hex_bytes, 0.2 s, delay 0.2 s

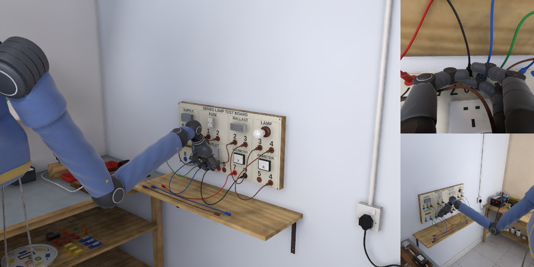R 36 639 1914, 28 85 44, -73 -11 68, 0, tips 0 -8 157, 15 16 164, -15 1 158. Base. Camera 1577, 0 24 97, 100 1 0

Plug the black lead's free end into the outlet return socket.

800800800800800800FFF8008157F48007FA7FD8007EC7F7800800800
